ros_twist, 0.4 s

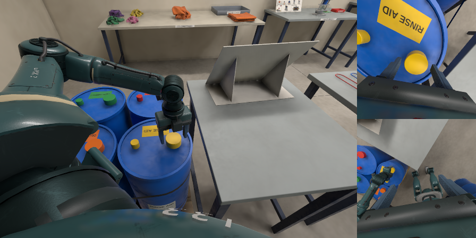R 414 46 478, 0 0 -100, 0 -100 0, 110. L 373 311 38, -1 0 -100, 86 -50 -1, 77. Base. Head 40 44. Camera 92 53 498, 55 46 -69, 64 -77 0

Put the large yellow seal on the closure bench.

right_twist: {linear: {x: 0.000, y: 0.000, z: 0.000}, angular: {x: 0.00, y: 0.00, z: 0.00}}
right_gripper: {position: 0.110}
left_twist: {linear: {x: 0.000, y: 0.001, z: -0.021}, angular: {x: 0.01, y: 0.00, z: -0.01}}
left_gripper: {position: 0.025}
cmd_vel: {linear: {x: 0.000, y: 0.000}, angular: {z: 0.000}}
head: {pan: 0.00, tilt: 0.00}
